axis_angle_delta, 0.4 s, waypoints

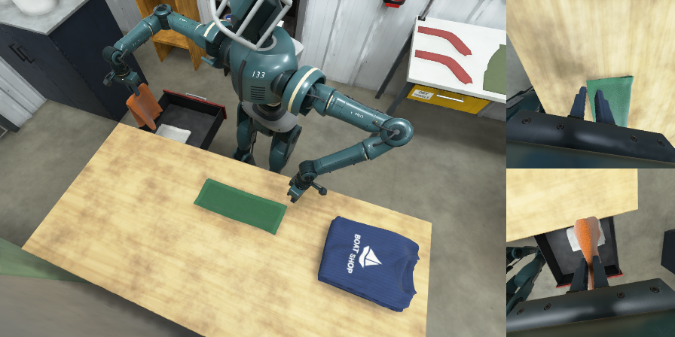R 367 -516 1051, 0 -1 -100, 34 -94 1, 11. L 258 378 921, 17 0 -98, 98 0 17, 17. Base. Camera 652 517 1936, -34 -32 -88, -65 76 -3

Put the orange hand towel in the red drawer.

right position: -11.4 -10.1 -2.3; rotation: -0.69 0.72 0.09 0.2; gripper: 0.5
left position: 0.0 0.0 0.0
